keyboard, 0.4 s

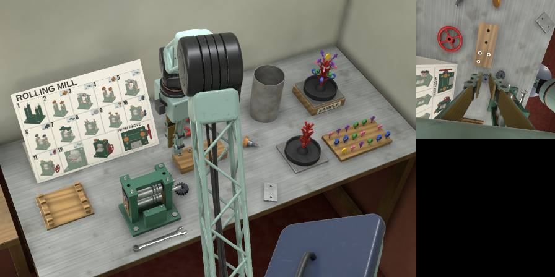R -40 1472 1301, 0 100 -2, 50 -1 -87, 22. Base. Camera 1611, 3 74 67, 100 -4 0

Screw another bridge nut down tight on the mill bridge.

> d15 f50 w40 q23
